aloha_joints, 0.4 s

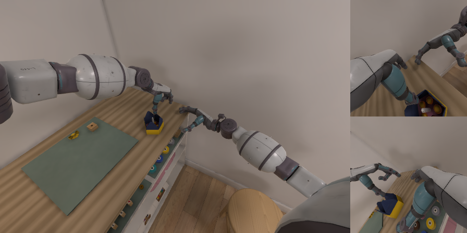R joints 21 45 -11 96 117 -23 11, 701 -309 875, 31 93 -19, 94 -32 -6, 119, tips 21 -27 144, 30 142 145, 6 143 146. L joints 115 5 -116 70 109 -31 -9, 791 -230 932, 0 1 -100, -41 91 1, 69, tips 21 3 153, 21 -118 154, 8 -54 93. Torso joints 494. Base. Head -24 44. Camera 181 -33 1465, 66 -29 -69, -41 -91 0
[2.005, 0.092, -2.031, 1.216, 1.910, -0.538, -0.164, 0.58, 0.021, 0.003, 0.153, 0.021, -0.118, 0.154, 0.008, -0.054, 0.093, 0.359, 0.786, -0.188, 1.669, 2.036, -0.403, 0.187, 1.00, 0.021, -0.027, 0.144, 0.030, 0.142, 0.145, 0.006, 0.143, 0.146, 0.494, 0.000, 0.000, 0.000, -0.418, 0.768]

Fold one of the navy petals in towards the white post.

[1.978, 0.100, -2.058, 1.224, 1.900, -0.497, -0.169, 0.57, 0.021, 0.003, 0.153, 0.021, -0.118, 0.154, 0.008, -0.055, 0.093, 0.363, 0.787, -0.190, 1.668, 2.035, -0.403, 0.189, 1.00, 0.021, -0.027, 0.144, 0.030, 0.143, 0.145, 0.006, 0.143, 0.146, 0.494, 0.000, 0.000, 0.000, -0.417, 0.767]
